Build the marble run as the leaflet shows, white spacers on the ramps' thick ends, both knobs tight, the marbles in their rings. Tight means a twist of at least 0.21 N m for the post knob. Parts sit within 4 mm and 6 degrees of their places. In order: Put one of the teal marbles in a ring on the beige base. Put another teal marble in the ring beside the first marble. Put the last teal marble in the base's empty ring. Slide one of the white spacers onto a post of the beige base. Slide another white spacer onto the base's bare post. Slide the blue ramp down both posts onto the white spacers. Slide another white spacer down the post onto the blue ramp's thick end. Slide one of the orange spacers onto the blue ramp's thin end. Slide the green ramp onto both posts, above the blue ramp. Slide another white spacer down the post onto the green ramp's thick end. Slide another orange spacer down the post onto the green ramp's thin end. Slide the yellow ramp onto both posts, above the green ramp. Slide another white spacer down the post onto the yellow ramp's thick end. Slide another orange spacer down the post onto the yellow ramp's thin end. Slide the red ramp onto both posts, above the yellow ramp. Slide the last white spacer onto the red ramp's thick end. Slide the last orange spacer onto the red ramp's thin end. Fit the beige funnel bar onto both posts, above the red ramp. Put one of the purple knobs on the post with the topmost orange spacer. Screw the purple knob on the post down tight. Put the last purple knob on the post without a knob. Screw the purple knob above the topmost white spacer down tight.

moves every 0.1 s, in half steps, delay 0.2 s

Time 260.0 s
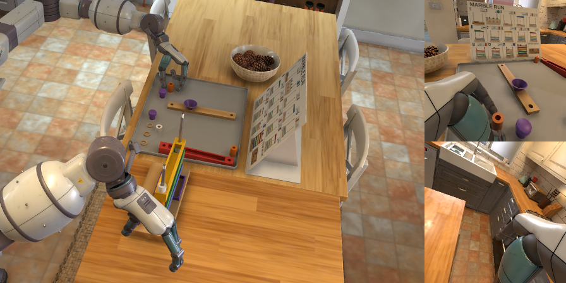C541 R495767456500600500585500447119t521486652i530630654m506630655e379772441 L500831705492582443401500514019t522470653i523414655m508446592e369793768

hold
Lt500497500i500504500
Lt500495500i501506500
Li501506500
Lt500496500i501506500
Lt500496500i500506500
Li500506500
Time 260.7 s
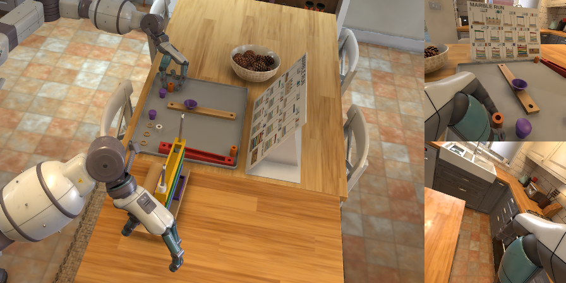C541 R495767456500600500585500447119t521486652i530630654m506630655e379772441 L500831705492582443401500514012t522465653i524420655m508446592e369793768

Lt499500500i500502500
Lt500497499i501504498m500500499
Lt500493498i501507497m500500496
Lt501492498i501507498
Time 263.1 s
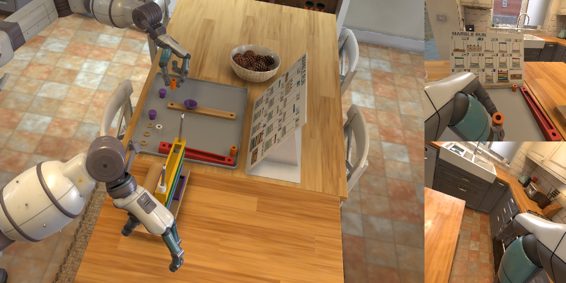C541 R495767456500600500585500447119t521486652i530630654m506630655e379772441 L502795659500582443400500500007t521462653i524425655m508445580e390780759

L501442396500492500500e563456453
L502440398499492498500e564452446
L502440398499490498500e563452443
L502438398500490500500e561450439
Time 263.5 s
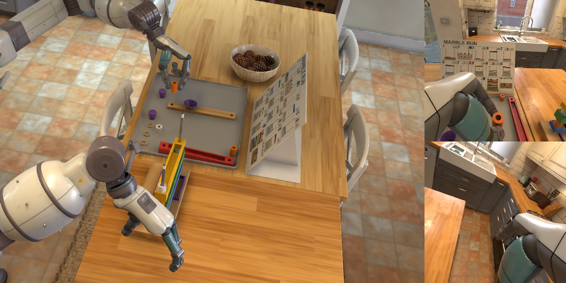C541 R495767456500600500585500447119t521486652i530630654m506630655e379772441 L502782637504582443400500493007t521462653i524425655m508445580e403772750

L500442398500490500500e561446430
L502442398500490500500e558446427
L502440398499490498500e555444422
L501442402501490498500e550446421
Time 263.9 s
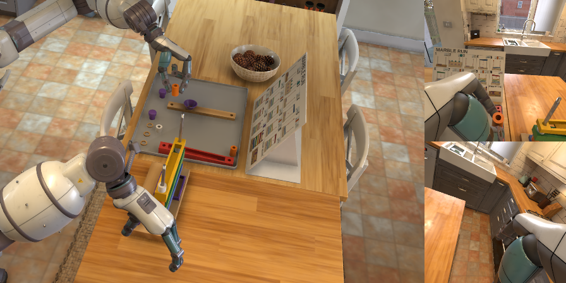C541 R495767456500600500585500447119t521486652i530630654m506630655e379772441 L503770617508582443401499486007t521462653i524425655m508445580e415761736

L501446408502492499500e542444421
L501456423500494500500
L500468444500494500500
L501480466499496498500
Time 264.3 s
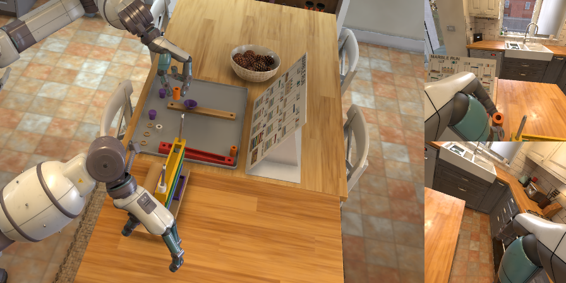C541 R495767456500600500585500447119t521486652i530630654m506630655e379772441 L503759597511582444402500480007t521462653i524425655m508445580e424750720

hold
L499498498
hold
Lt502493498m500499499
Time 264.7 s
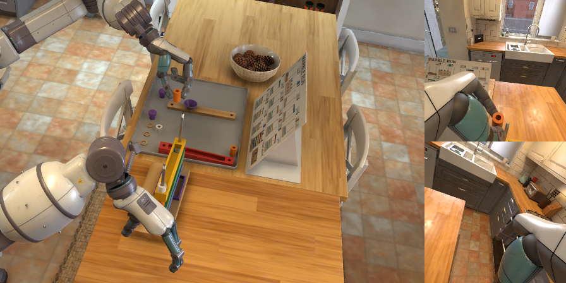C541 R495767456500600500585500447119t521486652i530630654m506630655e379772441 L503755591513582445403500478007t521462653i524425655m508445580e426748716

hold
hold
hold
hold
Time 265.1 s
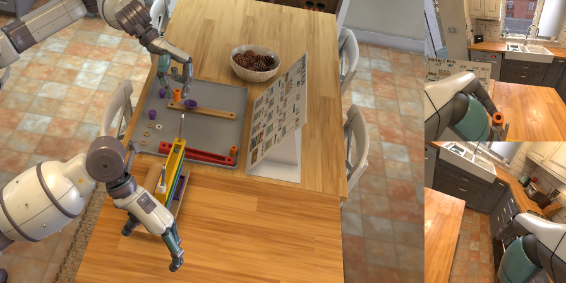C541 R495767456500600500585500447119t521486652i530630654m506630655e379772441 L503755591513582444402500478008t522462653i524425655m508444579e426748716

L512504484
L522510469
L526518459
L524522466e515498473
L513524482e510502485
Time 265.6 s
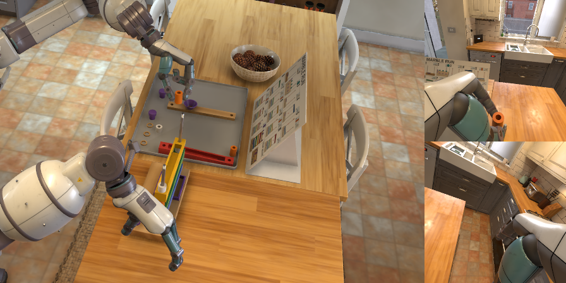C541 R495767456500600500585500447119t521486652i530630654m506630655e379772441 L506756587513582444402500478008t522462653i524425655m508444579e429748712

L505524495e504508499
L498522501
L498526501
L500530500
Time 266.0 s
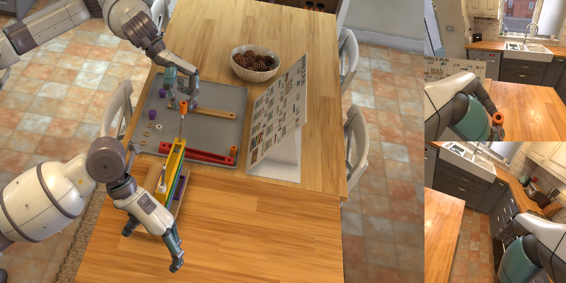C541 R495767456500600500585500447119t521486652i530630654m506630655e379772441 L509762583513582444402500478008t522462653i524425655m508444579e430750710

L502542499
L500558500
L498572501e504530513
L501580502e504532513
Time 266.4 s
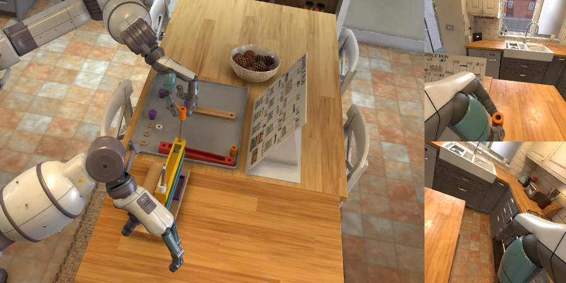C541 R495767456500600500585500447119t521486652i530630654m506630655e379772441 L509768583513582444403500478008t522462653i524425655m508444579e431754712

L498578501e504534513
L498566501e503526510
L500546500e504522505
L500524500e504512499
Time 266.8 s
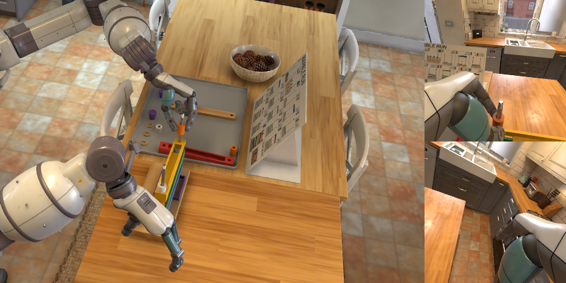C541 R495767456500600500585500447119t521486652i530630654m506630655e379772441 L509784583513582444402500478008t523462652i524424655m508444579e432760714

Le501504502
hold
hold
Lt500495499i500506499
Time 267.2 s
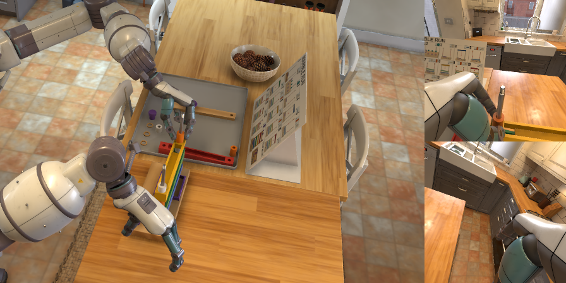C541 R495767456500600500585500447119t521486652i530630654m506630655e379772441 L509789583513582444403500478008t523462652i524424655m508444579e432761714

Lt500498500i500502500
Lt500501500i501500500
Li500499500
Lt500501500
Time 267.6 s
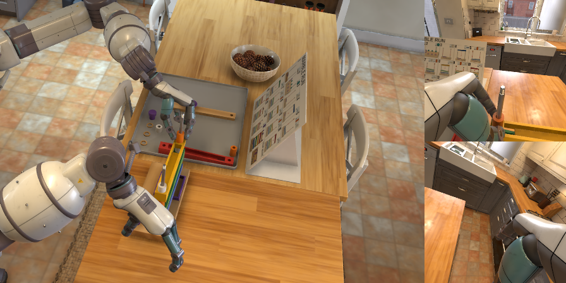C541 R495767456500600500585500447119t521486652i530630654m506630655e379772441 L509789583513582444403500478009t522463653i524423655m508444579e432762714

Lt500501500i499499500
Lt501503500i500497499
Lt500507500i499491499m500502503
Lt500510501i499489500m500501504
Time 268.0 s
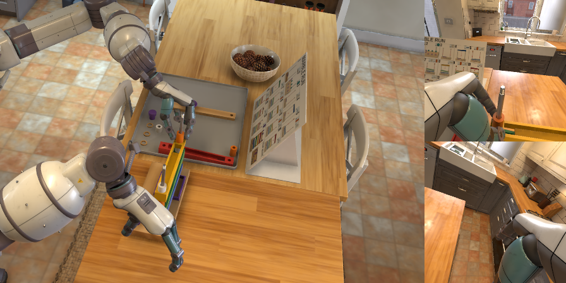C541 R495767456500600500585500447119t521486652i530630654m506630655e379772441 L509789583513582444403500478011t522464653i523422655m508444579e432762714

Lt499510500i498490500m500502509
Lt499506500i499494500m500501509
Lm500500508
Lm500499504
